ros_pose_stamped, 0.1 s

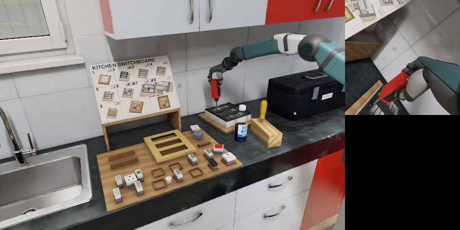R 178 -793 258, -5 -21 -98, 23 -95 20, 37, tips 7 20 124, 20 70 125, 4 73 125. Base. Camera 871 258 652, -34 -84 -42, -92 40 -6
pose: {position: {x: 0.1781, y: -0.7928, z: 0.2581}, orientation: {x: 0.987, y: 0.113, z: -0.036, w: 0.105}}
gripper: {position: 0.0369}
thumb: {thumb_x: 0.0070, thumb_y: 0.0196, thumb_z: 0.1237}
index: {index_x: 0.0204, index_y: 0.0699, index_z: 0.1246}
middle: {middle_x: 0.0036, middle_y: 0.0731, middle_z: 0.1250}
base: {forward: 0.0000, left: 0.0000, turn_left: 0.000}

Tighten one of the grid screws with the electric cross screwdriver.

pose: {position: {x: 0.1795, y: -0.7918, z: 0.2590}, orientation: {x: 0.985, y: 0.123, z: -0.047, w: 0.110}}
gripper: {position: 0.0220}
thumb: {thumb_x: 0.0275, thumb_y: 0.0487, thumb_z: 0.1157}
index: {index_x: 0.0190, index_y: 0.0571, index_z: 0.1211}
middle: {middle_x: 0.0026, middle_y: 0.0642, middle_z: 0.1221}
base: {forward: -0.0001, left: 0.0000, turn_left: 0.000}
